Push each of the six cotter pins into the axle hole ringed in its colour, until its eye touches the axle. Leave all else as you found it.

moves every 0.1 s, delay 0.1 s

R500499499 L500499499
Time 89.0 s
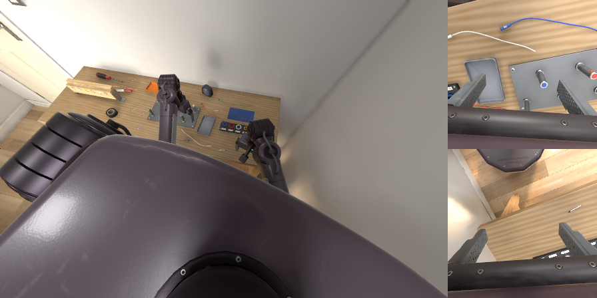C567 R530657310500600500413500549110e550621224 L448665369500600500413500549110e454621279 E529566

L500497499
L500495498
L501495498
hold
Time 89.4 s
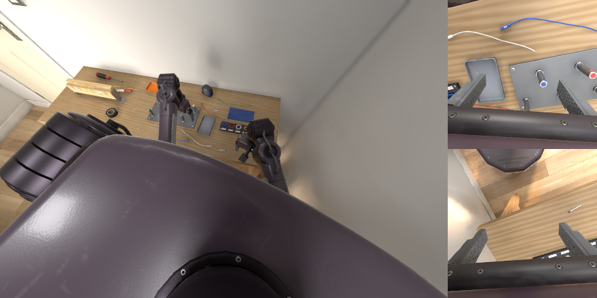C567 R530657310500600500413500549110e550621224 L448664369500600500413500549110e454621279 E529566

hold
L500499499
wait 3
R501500498
hold
L501498497
hold
hold
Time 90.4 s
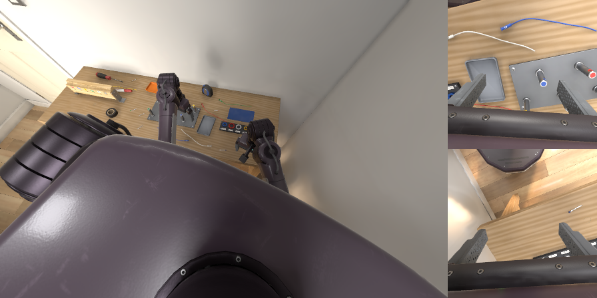C567 R530657310500600500413500549110e550621224 L448664369500600500413500549110e454621279 E529566

hold
R500499499 L500499499
B501505503
B501513507
B502522511
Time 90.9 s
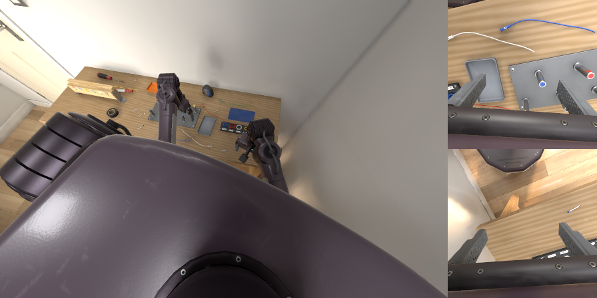C567 R530657311500600500413500549110e550621224 L447664369500600500413500549110e453621279 E529566

B503530515
B504537519
B504543523
B504548525
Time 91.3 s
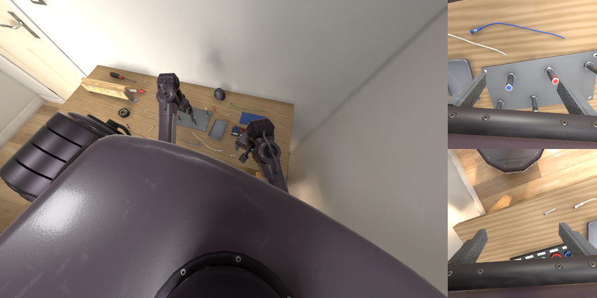C567 R530657310500600500413500549110e552621222 L447664369500600500413500549110e456621278 E529566

B504552527
B505555529
B505556530
B505556529
